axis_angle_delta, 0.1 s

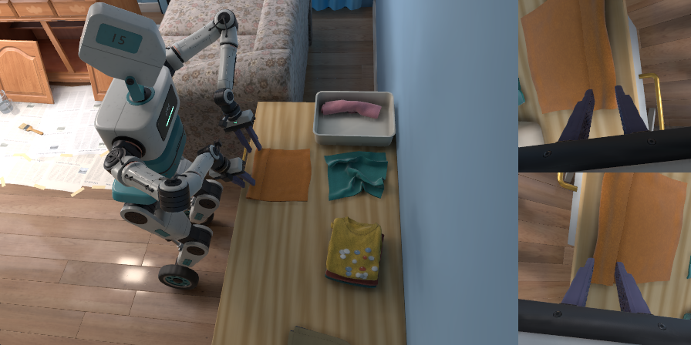R 412 -86 57, 38 21 -90, 92 1 39, 36. L 411 92 56, 38 -21 -90, -92 0 -39, 36. Base. Camera 768 -1082 1493, -18 58 -79, 98 14 -11

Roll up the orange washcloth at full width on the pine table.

right position: -0.1 0.1 0.0; rotation: 0.04 -1.00 0.00 1.4
left position: -0.1 -0.1 0.0; rotation: 0.12 -0.99 0.03 1.1
